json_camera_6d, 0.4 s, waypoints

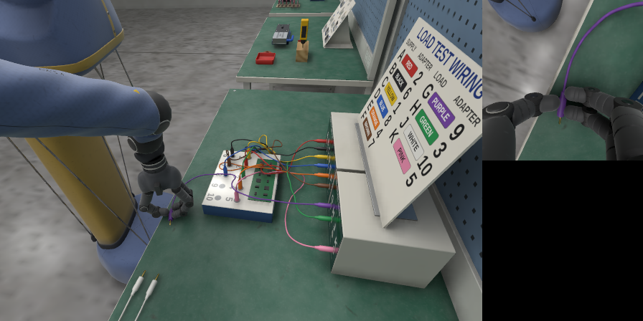R -204 155 779, 7 79 61, 98 -16 10, 5, tips 0 -15 159, 15 12 161, -15 13 161. Base. Camera 1416, -5 -76 -65
{"arm": {"position": [-0.204, 0.155, 0.779], "rotation": [-0.176, -0.590, 0.788, 0.982, -0.160, 0.099], "gripper": 0.005, "thumb": [0.000, -0.015, 0.159], "index": [0.015, 0.012, 0.161], "middle": [-0.015, 0.013, 0.161]}, "base": [0.000, 0.000, 0.000]}

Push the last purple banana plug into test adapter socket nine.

{"arm": {"position": [-0.204, 0.155, 0.779], "rotation": [-0.175, -0.590, 0.788, 0.982, -0.160, 0.099], "gripper": 0.000, "thumb": [0.000, -0.013, 0.157], "index": [0.015, 0.008, 0.159], "middle": [-0.015, 0.010, 0.159]}, "base": [0.000, 0.000, 0.000]}
